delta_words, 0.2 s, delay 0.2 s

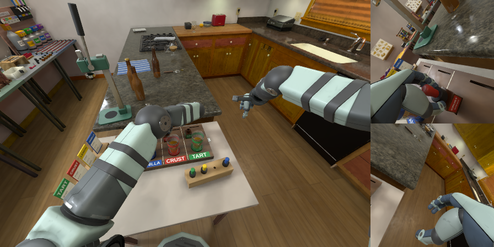R 257 391 456, -1 100 0, 22 0 98, 46, tips 12 10 104, 20 68 106, 6 68 106, -9 34 55. L -107 550 477, -2 100 0, 99 2 -17, 26, tips 13 -20 104, 20 -59 105, 5 -58 105, -8 -34 56. Base. Camera 642, 0 71 70, 100 0 0

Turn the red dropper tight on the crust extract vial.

R left 1 near 1 tipaway 0t500500500i500501500m500500500r500500500 L left 1 near 1 tipaway 0 close 18t501486497i499508499m500507498r500500498 B500500500
